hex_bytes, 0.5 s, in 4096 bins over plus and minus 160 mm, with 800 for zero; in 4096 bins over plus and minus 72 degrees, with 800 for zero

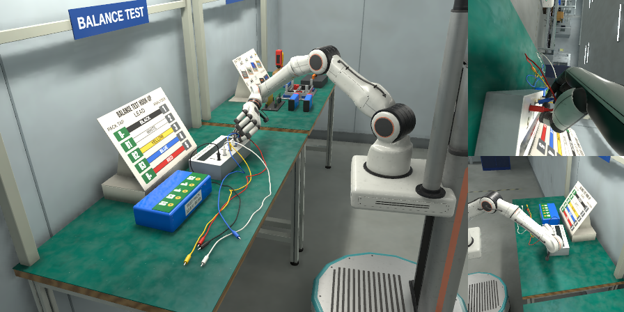R -34 657 1599, -74 54 -40, 38 -16 -91, 0, tips 24 58 154, 25 87 156, 9 62 102, -14 57 92, -30 56 82. Base. Camera 756, -2 42 91, 100 5 0

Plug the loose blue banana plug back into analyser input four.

800800800800800800FF180E8177F680F7F27F280280C7AE80280C7B180381B7C3800800800
